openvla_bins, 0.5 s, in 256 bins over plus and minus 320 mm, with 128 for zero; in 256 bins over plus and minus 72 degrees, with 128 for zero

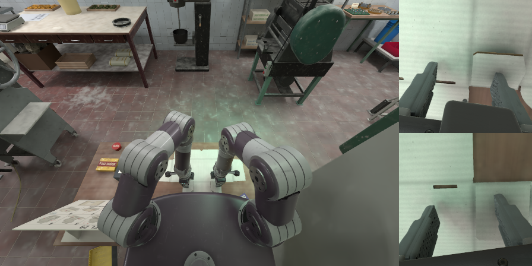R 104 273 881, -3 52 85, 14 85 -51, 70. L -72 277 877, 4 52 85, -14 85 -51, 70. Base. Head 0 54. Camera 911, 0 -58 -81

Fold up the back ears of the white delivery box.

155 123 121 127 129 125 190 101 123 121 127 127 131 190 128 128 128 128 128
